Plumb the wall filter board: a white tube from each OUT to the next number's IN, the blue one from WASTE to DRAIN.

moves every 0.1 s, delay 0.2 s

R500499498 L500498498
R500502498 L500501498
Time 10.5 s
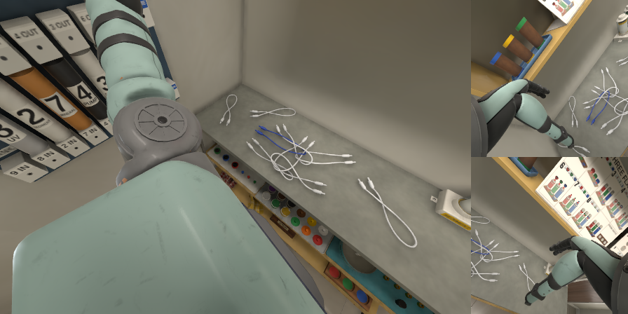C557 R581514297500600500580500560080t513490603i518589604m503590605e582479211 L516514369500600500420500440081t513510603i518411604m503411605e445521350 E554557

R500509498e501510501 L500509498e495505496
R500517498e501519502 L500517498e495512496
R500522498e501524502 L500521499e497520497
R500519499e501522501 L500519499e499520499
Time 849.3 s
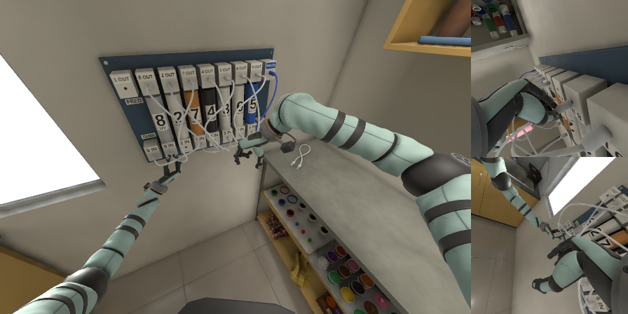C539 R511580340499600499404499527031t513509604i513569605m505536562e595553300 L434605378498418557414472457004t509469605i517453606m503453606e414616270 E504538

L494499509
L495497507
hold
L496496503
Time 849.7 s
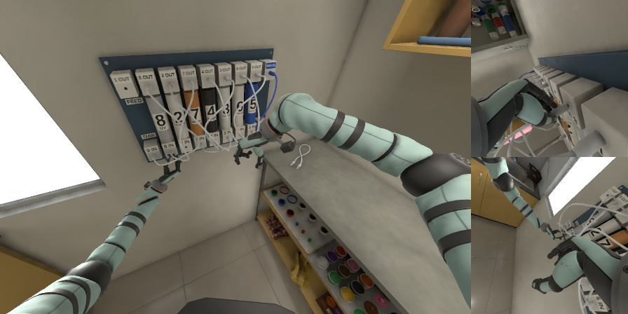C539 R511581340499600499404499527031t513509604i513569605m505536562e595553300 L432606380498418557414472457005t504471604i517453606m503452606e414615273 E504538

hold
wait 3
L497497502
L498497501
L499497501
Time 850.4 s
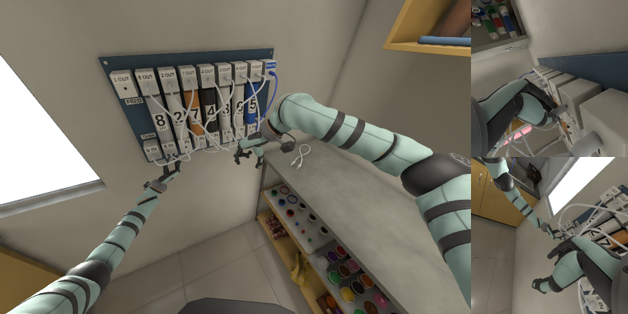C539 R511581340499600499404499527031t513509604i513569605m505536562e595553300 L432606380498418557414472457006t505471604i517454606m503452606e414615273 E504538

L499497500
hold
hold
L499497500t505489498
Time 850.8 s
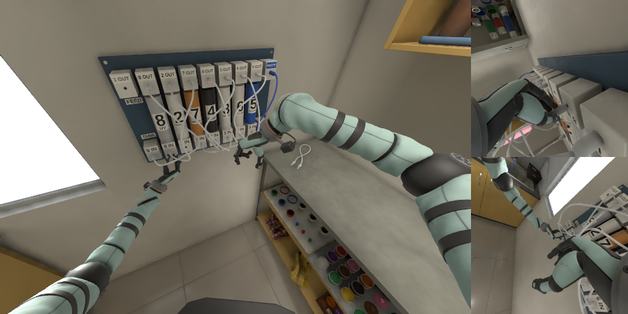C539 R511581340499600499404500527031t513509604i513569605m505536562e595553300 L432606379498418557414472457006t506471605i517453606m503452606e414615272 E504538

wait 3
Lt504492498i500504498m501504498
Lt501497499i500502499m500501499
Lt500501500i500499500m500499500
Lt500502500
Lt501502500i500498500m500498500
Lt501502500i500498500m500498500
Lt502505500i500494500m500495500
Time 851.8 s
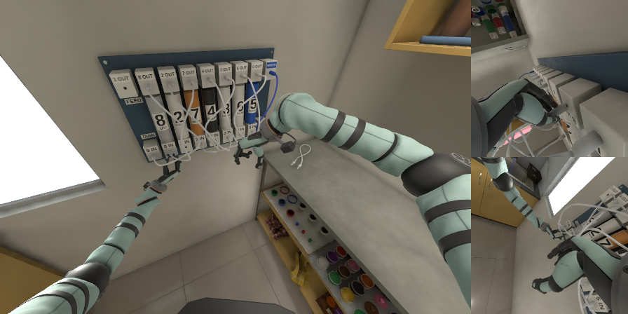C539 R511581340499600499404500527031t513509604i513569605m505536562e595553299 L432606379498418557414472457008t505472605i517452606m503450606e414615271 E504538

Lt504508500i500489499m500490499
Lt505506500i500488499m501492499
Li500495500m501497499
Lt503501499
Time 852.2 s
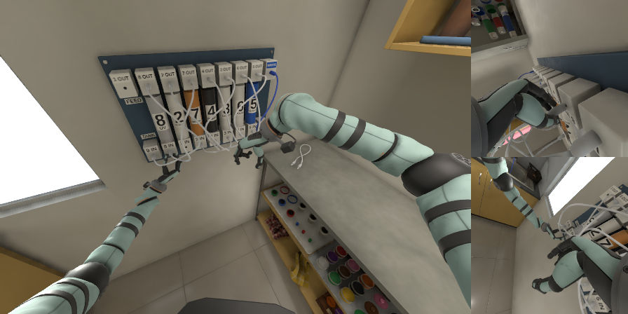C539 R511581339499600499404500527031t513509604i513569605m505536562e596553299 L432606379498418557414472457019t508477605i517446606m503445606e414615271 E504538

Lt502500500i500502500
L501499498
L502500492499501499500
L504501486498502497500
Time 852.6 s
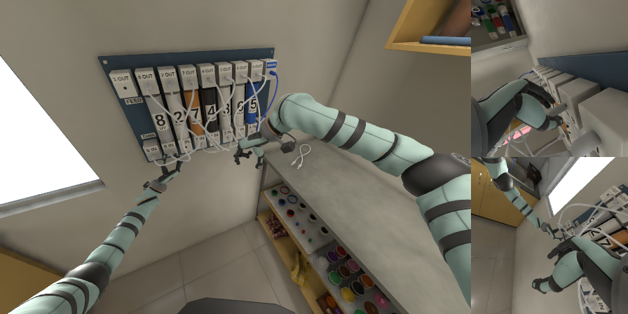C539 R511581339499600499404500527031t513509604i513569605m505536562e596553299 L432606379498418557414472457026t512480605i517441605m504441605e414615271 E504538

L504499486498502497500
L504498490498502497500
L502494497
L501490504
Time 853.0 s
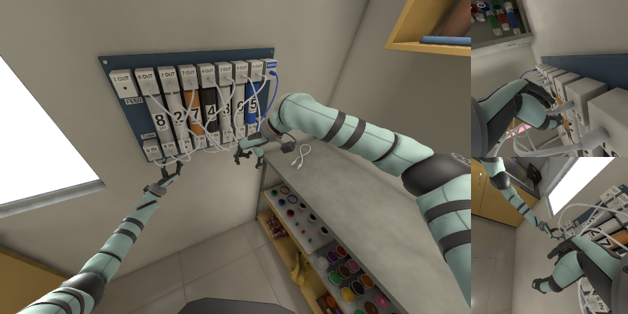C539 R511581339499600499404500527031t513509604i513569605m505536562e596553299 L433607375496420560412474460026t512480605i517442605m504441605e413617266 E504538

L500492504
hold
hold
Lt500496500i500502500m500503500
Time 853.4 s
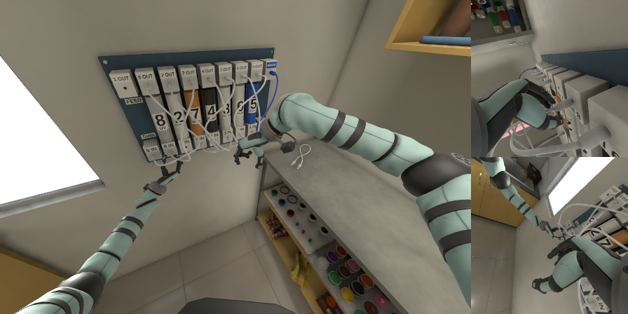C539 R511581339499600499404500527031t513509604i513569605m505536562e596553299 L434604376496421561411475461026t512480605i517442605m504441605e413617266 E504538

Lt500494500i500504500m500505500
L501498499i500504500m500505500
Lt500494500i500505500m500505500
Lt500494500i500505500m500505500
Lt500495500i500505500m500505500
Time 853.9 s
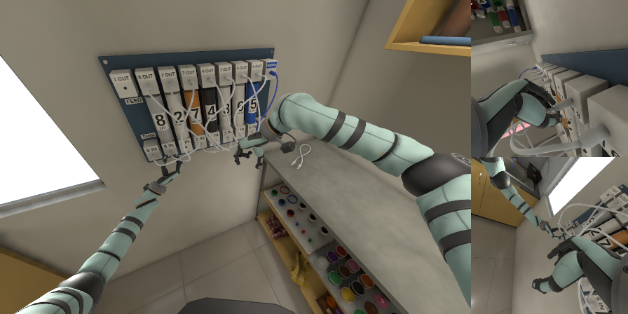C539 R511581339499600499404500527031t513509604i513569605m505536562e596553299 L434604376496420560411475461017t513475605i517445605m504445605e413617266 E504538

Lt500494500i500505500m500506500
Lt500494500i500502500m500506500
Li500499500m500507500
Lt500496499i500503500m500503499
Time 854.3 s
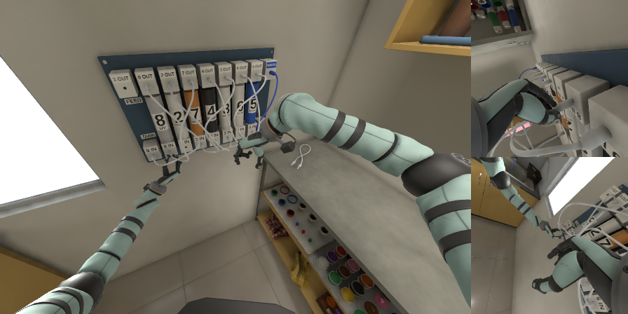C539 R511581339499600499404500527031t513509604i513569605m505536562e595553299 L434604376496421561412475461007t513469605i517450606m504449606e412617266 E504538

Lt501489496i500508498m500506497
hold
hold
hold
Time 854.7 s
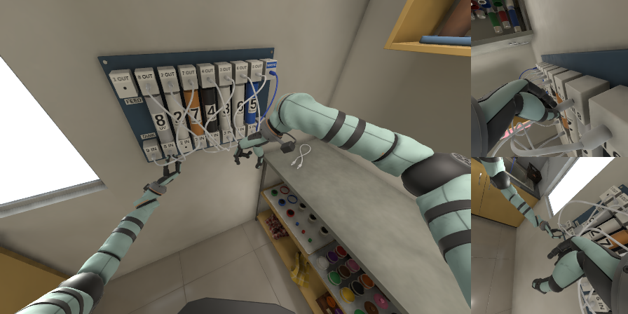C539 R511581339499600499404500527031t513509604i513569605m505536562e595553299 L434605375496421561412475461004t513467605i518451606m503451607e413617266 E504538

L500500501503498501500
L500501503505496502500
L499501506
L497501509501499501500
L495501510
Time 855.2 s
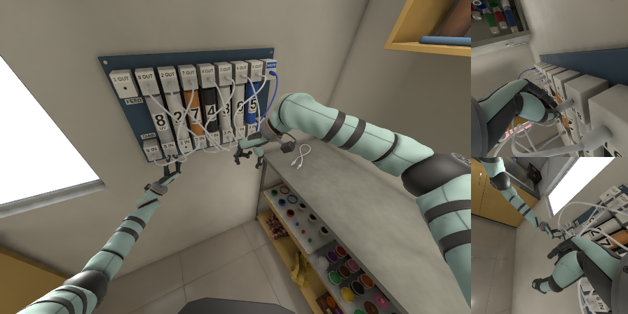C539 R511580340499600499404500527031t513509604i513569605m505536562e595553300 L434605376495418557413475457003t512468605i518452605m503451606e415617268 E504538

L494500510
L494499510
L494498509
hold
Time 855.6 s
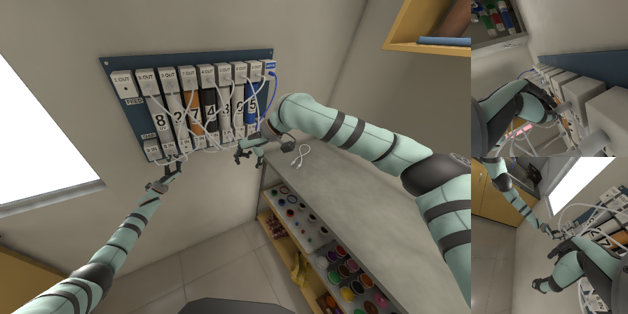C539 R511580340499600499404499527031t513509604i513569605m505536562e595553301 L433606379496417556414475456004t508468605i518453605m503452606e415616273 E504538

L496496505
hold
L496496504
hold
hold
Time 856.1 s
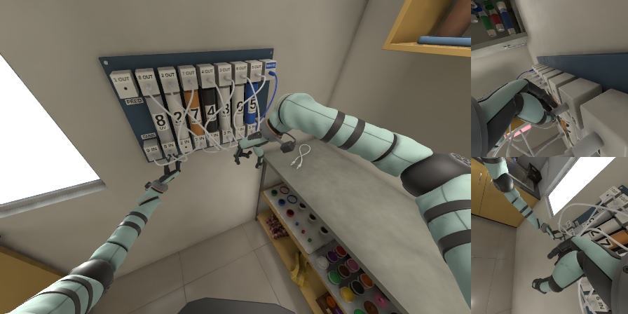C539 R511580340499600499404499527031t513509604i513569605m505536562e595553300 L432606380496417556414475457003t503468604i518453605m503452606e415615274 E504538

L496496504
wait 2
L497497503
L499497501
L499497499
L500497498t509489498
Lt508494499i500501499m500501499
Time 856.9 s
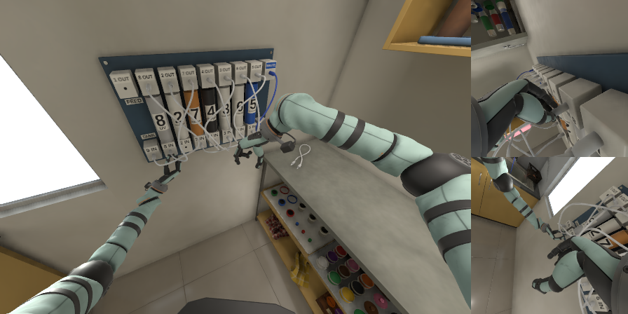C539 R511581340499600499404499527031t513509604i513569605m505536562e595553300 L432606380496418556414475456003t504468604i518453605m503452606e415615273 E504538

Lt507504500i500494500m500495499
Lt507511500i500490500m500491499
Lt504512500i500490500m500492499
hold
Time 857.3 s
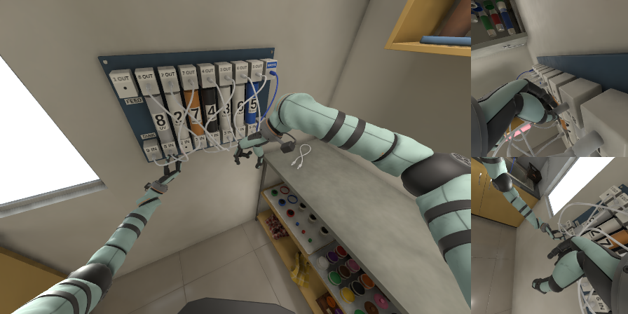C539 R511581339499600499404500527031t513509604i513569605m505536562e596553299 L433606378495418557414475456006t509469605i518451605m503450606e416616271 E504538

Lt500504500i500498500
Lt500501500
L500501497
L501511490501501500500
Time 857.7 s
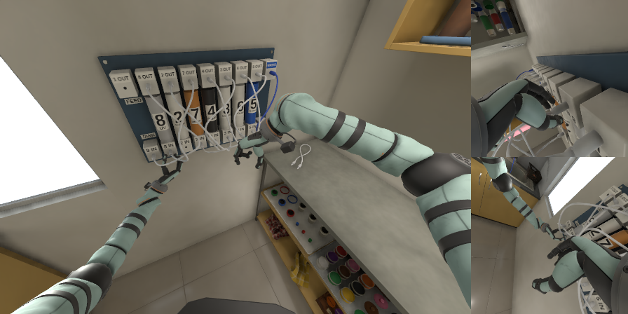C539 R511581339499600499404500527031t513509604i513569605m505536562e596553299 L433606379495418557414475456025t513480605i518442605m503442605e415616271 E504538

L502522481
L506523472501501501500e499508482
L510519464501502501500
L513513456501502501500
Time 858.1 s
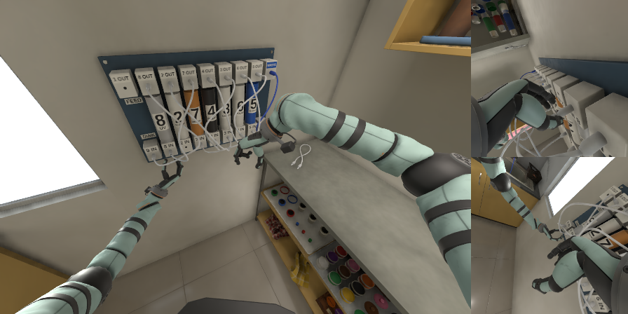C539 R511581339499600499404500527031t513509604i513569605m505536562e596553299 L433612374496417556413475457025t513480605i518442605m503442605e416617268 E504538

L517510451501502501500
L519506449502502501500
L520503448502502501500
L520502448502502501500
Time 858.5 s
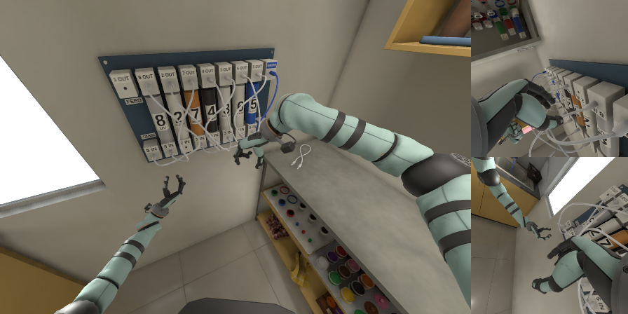C539 R511581339499600499404500527031t513509604i513569605m505536562e596553299 L438619356498417556413474459025t513480605i518442605m503442605e415623252 E504538

L519501452502502501500
L512500470
L504499489
hold
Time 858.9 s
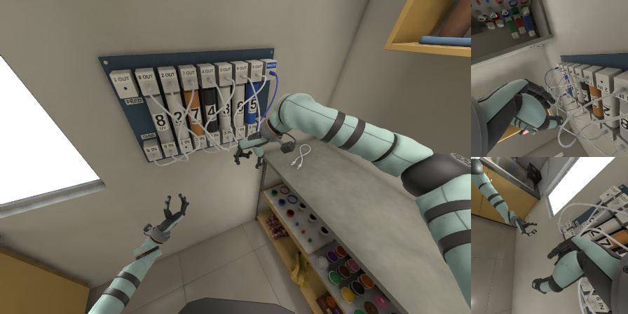C539 R511581340499600499404500527031t513509604i513569605m505536562e595553300 L447621335501416554412474460025t513480605i518442605m503442605e416625232 E504538

hold
hold
hold
L501498499500501500500
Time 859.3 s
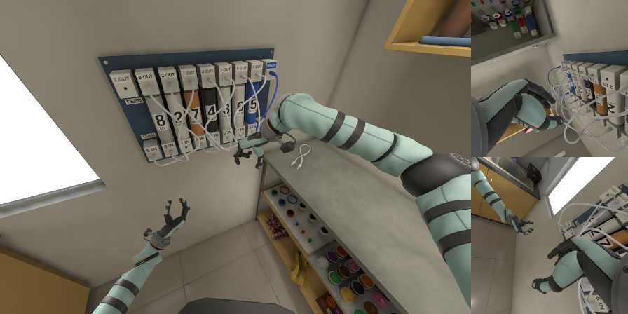C539 R511581340499600499404500527031t513509604i513569605m505536562e595553300 L448621332501416554412474461025t513480605i518442605m503442605e416625229 E504538

L503497500499503500500
L507494501498507499500
L511491503496511498500
L516489503494516497500e489496512
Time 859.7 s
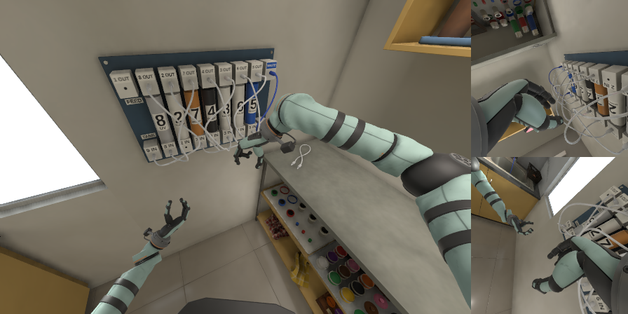C539 R511581340499600499404500527031t513509604i513569605m505536562e595553300 L448621332502416554411473463025t513480605i518442605m503442605e415625230 E504538

L520487503492520497500e487494514
L524486502489523498500e483492517
L526486500485525500500e480489519
L528487497482526501500e478486521
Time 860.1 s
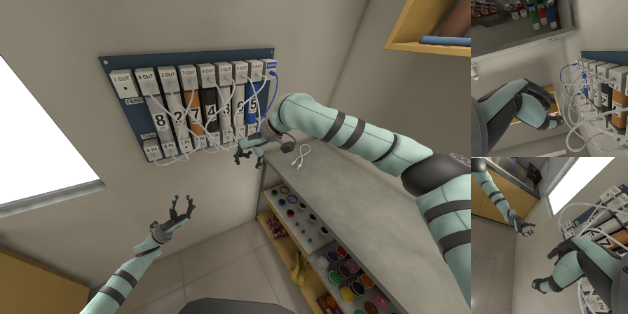C539 R511581340499600499404500527031t513509604i513569605m505536562e595553300 L456617334512421560404475487025t513480605i518442605m503442605e410623235 E504538

L528489494478527503500e477482524
L527492492475527505500e476480525
L524495489472525508500e476477526
L520499486470522511500e476474525
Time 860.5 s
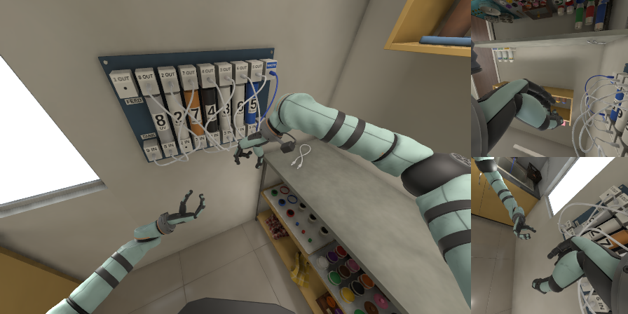C539 R511581340499600499404500527031t513509604i513569605m505536562e596553300 L468613334538440570408478531025t513480605i518442605m503442605e401617243 E504538

L516501483468519513500e477471524
L511503482467515514500e478469523
L505504482467510516500e479467522
L499505482468506517500e481466519
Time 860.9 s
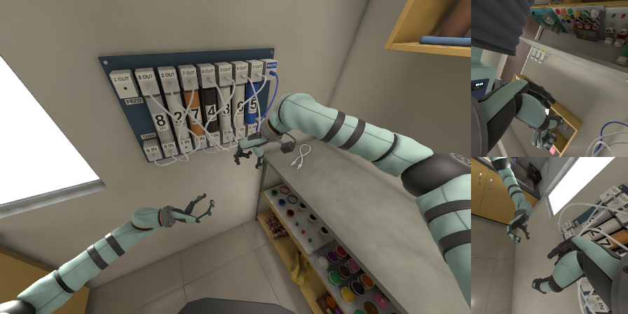C539 R511581340499600499404500527031t513509604i513569605m505536562e596553299 L479614328568481571427490568025t513480605i518442605m503442605e391606253 E504538

L495505483468502517500e483466516
L492504484470499516500e486466514
L489503485473496515500e488468511
L488502486475493514500e489470508
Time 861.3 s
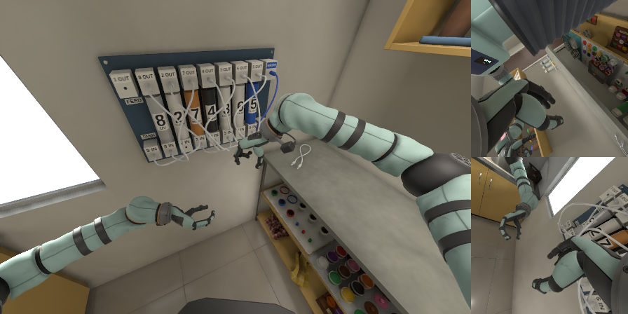C539 R511581340499600499404500527031t513509604i513569605m505536562e596553299 L479618320573532561434509574025t513480605i518442605m503442605e382592261 E504538

L488501487478492512500e491473506
L488499489481492511500e493477504
L490499491484492509500
L492498493487492507500
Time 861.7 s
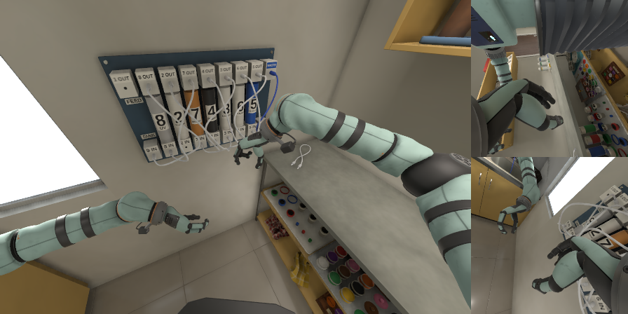C539 R511581340499600499404500527031t513509604i513569605m505536562e596553299 L473621314557567548424521562025t513480605i518442605m503442605e377578264 E504538

L494498494490494505500
L496498496494496503500
L498498498497498502500
hold
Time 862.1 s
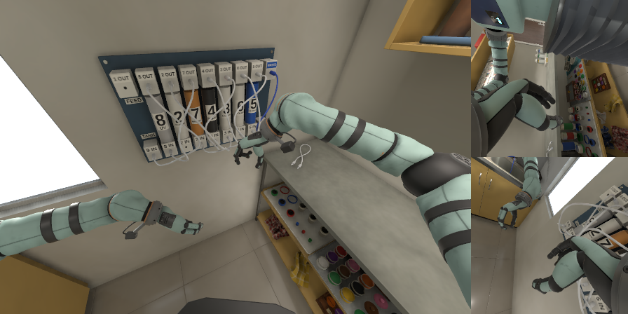C539 R511580339499600499404500527031t513509604i513569605m505536562e596553299 L468621311544581539415523548025t513480605i518442605m503442605e375570265 E504538

L501498498500500500500
hold
L501499499
R506502500500501500500t500504500i500496500
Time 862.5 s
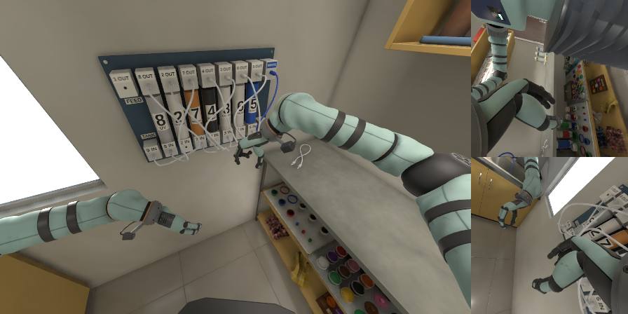C539 R511580340499600499404500527031t513509604i513569605m505536562e596553299 L467621310542583537414523545025t513480605i518442605m503442605e375569265 E504538

R522513506500505500500t500510500i500490500
R537524511501508500500t500503500i500498500
R543528512501509500500t500510499i501491499m500500499
R543527512500510500500t500501500i500497500m500500501
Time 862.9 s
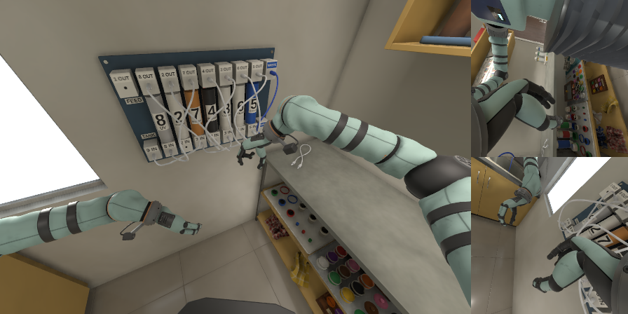C539 R516583341499600499405500531025t513513604i513565605m505536562e599554298 L468621310542583537414523545025t513480605i518442605m503442605e375569265 E504538

R542527513500510500500t500503500i500496500
R541528513501509499500t500502500i500498500m500500501
R541528512501509499500t500503500i500496500
R541527513500510499500t501514497i502486496m500500498
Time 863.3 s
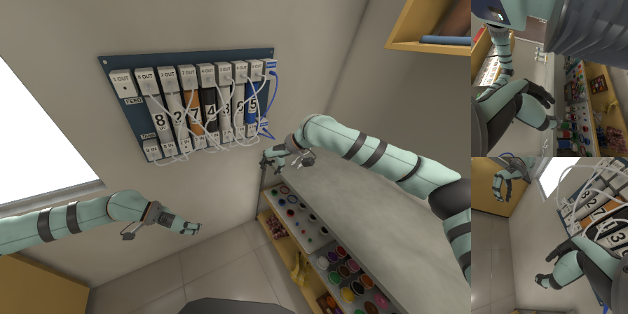C539 R534596347499600499410499544017t513518604i513560605m505536562e609562290 L467621310542583537414523545025t513480605i518442605m503442605e374569265 E504538

R541527513500510499500t500501500i500499500m500501500
R541527513501509499500i499504501
R541527513501509500500i499507502m500500501
R541527513501510500500t500498501
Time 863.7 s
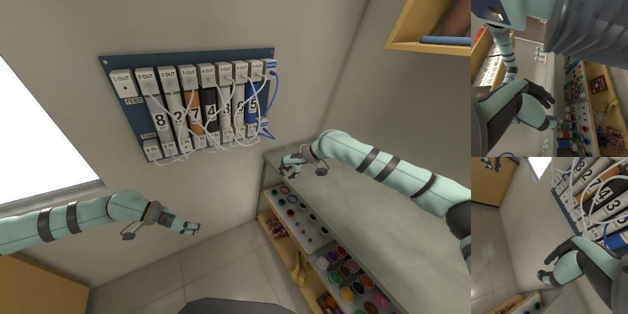C539 R552609354500600499418500557005t513526603i514551603m505536561e615568283 L467621310542583537414523545025t513480605i518442605m503442605e374569265 E504538

R541527513501510499500
R541527513500510499500
R541528512500510499500
R540528512501509499500
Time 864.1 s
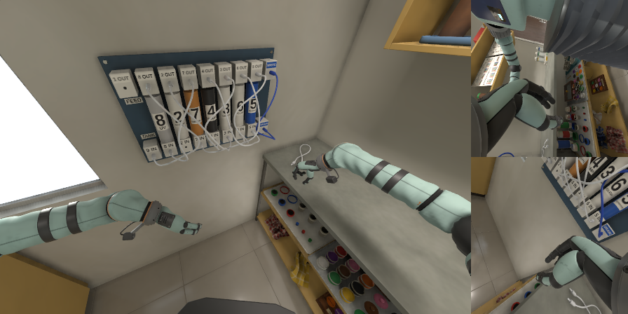C539 R570622360500600500427500568013t513521604i513557605m505537563e617573279 L467621310542583537414523545025t513480605i518442605m503442605e374569265 E504538

R540527513501509499500
R535523511501509499500
R519512506
hold
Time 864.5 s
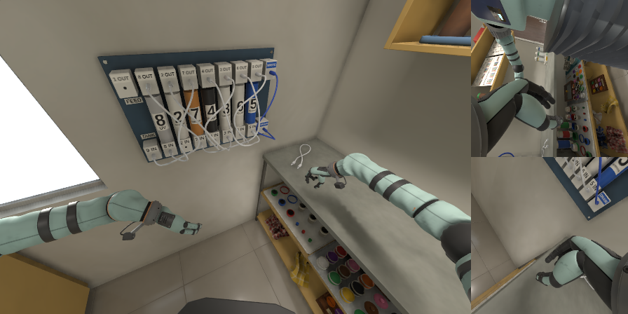C539 R589635366500600500438500578013t513521605i513558605m505536563e615579278 L467621310542583537414523545025t513480605i518442605m503442605e374569265 E504538

hold
R499498499
B501499501
B506493506
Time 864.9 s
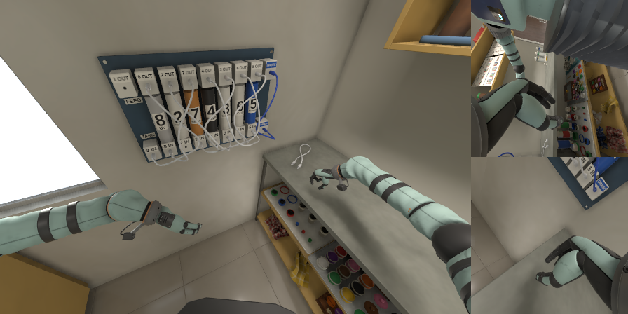C539 R594639368501600501441500581013t513521605i513558605m505536563e613581279 L467621310542583537414523545025t513480605i518442605m503442605e374569265 E504538

B515483514
B524474522
B531466528
B536460533
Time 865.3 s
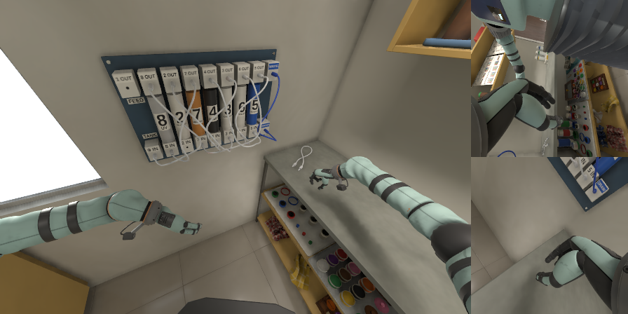C539 R595638369502600501441500581013t513521605i513558605m505536563e616581281 L468621311542582538414523546025t513480605i518442605m503442605e377569267 E504538

B540457536
B541456536
B538458535
B534463532
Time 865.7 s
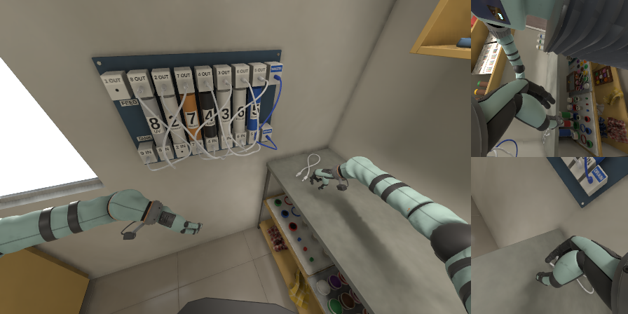C539 R594639368501600501441500581013t513521605i513558605m505536563e613581280 L467621311542583537414523545025t513480605i518442605m503442605e374569265 E504538

B528469526
B520477518
B511488510
hold
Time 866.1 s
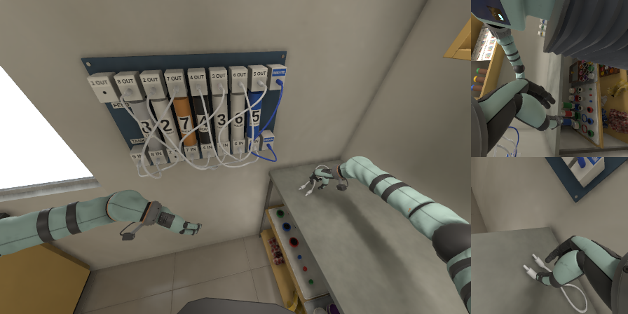C540 R593640368501600500441500581013t513521605i513558605m505536563e612580278 L467621310541583537414523545025t513480605i518442605m503442605e373569263 E504538

hold
hold
hold
hold
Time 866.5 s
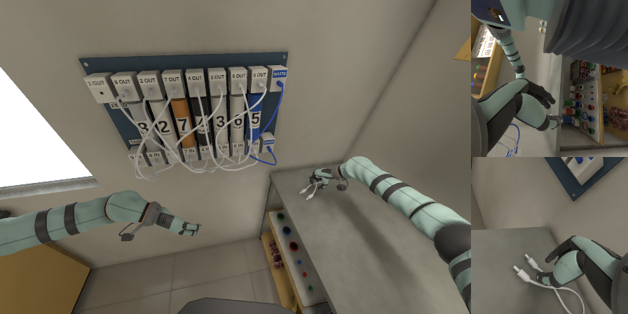C539 R593639367501600501441500581013t513521605i513558605m505536563e613580278 L467621310542583537414523545025t513480605i518442605m503442605e373568264 E504538

hold
hold
hold
hold
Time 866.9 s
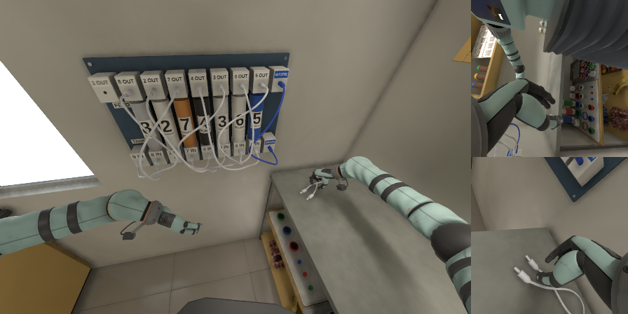C539 R594639368501600501441500581013t513521605i513558605m505536563e613581279 L467621311542583537414523545025t513480605i518442605m503442605e374569265 E504538

hold
R500521499
R500542500
R500541500
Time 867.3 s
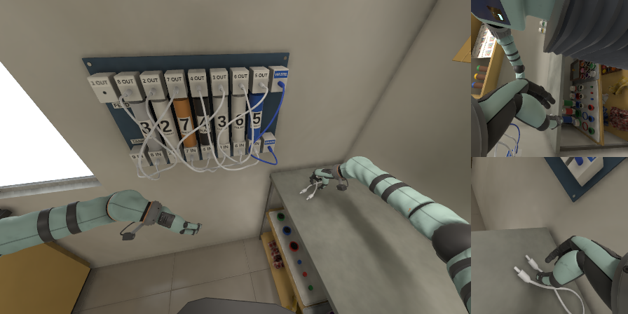C539 R594639368501600501441500581013t513521605i513558605m505536563e614581279 L467621310542583537414523545025t513480605i518442605m503442605e374569265 E504538

R500531499
R500521498
R500512498
R499505499
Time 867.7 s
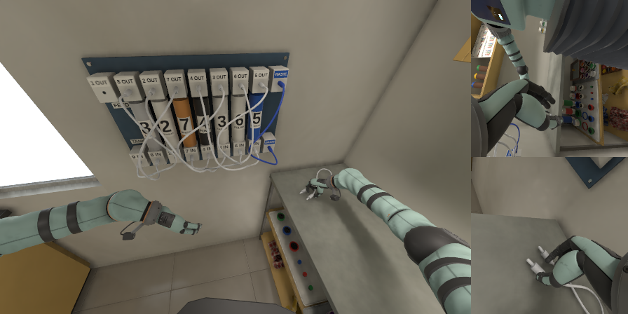C539 R594656368501600500441500581013t513521605i513558605m505536562e605589281 L467621310542583537414523545025t513480605i518442605m503442605e374569265 E504538

R500500499
hold
Rt500504500i500498500
Rt500506500i500496500
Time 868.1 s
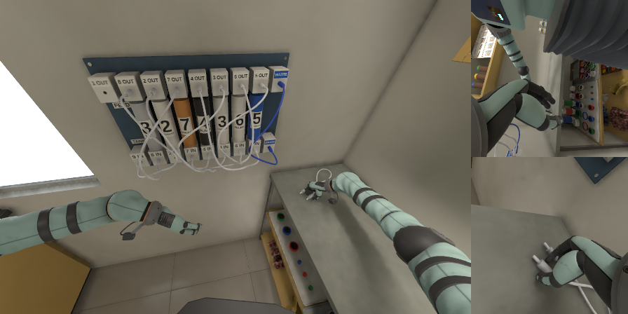C539 R594659368501600501441500581013t513521605i513557605m505536562e603590283 L467621311542583537414523545025t513480605i518442605m503442605e375569265 E504538

Ri500495500
Rt500506500i500495500
Rt500507499i500495500
Rt500507499i500495500
Rt500508499i501495500
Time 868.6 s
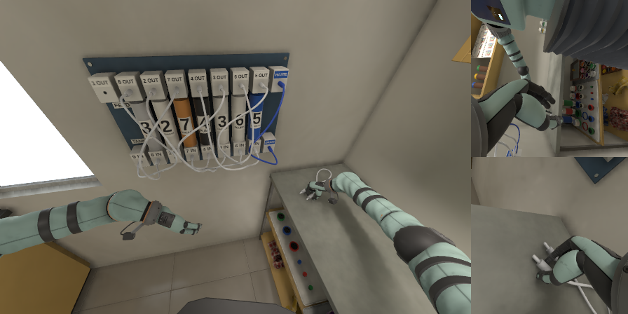C539 R594659368501600501441500581008t513524605i513553605m505536562e603590283 L467621311542583537414523545025t513480605i518442605m503442605e374569265 E504538

Rt500506498i501495498
Rt501516494i502486494m500500498
Rt502525489i504477489m500500497
Rt503528488i505476488
